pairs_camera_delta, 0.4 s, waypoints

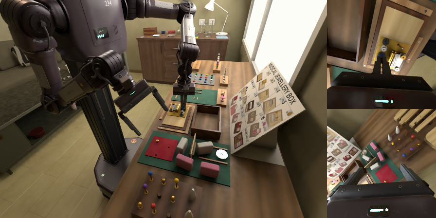R -39 34 500, 57 77 30, -72 64 -27, 110. L 111 -26 854, 5 80 59, -99 -2 12, 4. Base. Camera 550, -5 -81 -59

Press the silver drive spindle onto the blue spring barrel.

R: position x=+1 y=+0 z=+0 rotation rx=-0.1 ry=+0.0 rz=+0.0 | L: position x=+0 y=-3 z=-1 grip=-4 | base forward=+0 left=+0 turn_left=+0.0
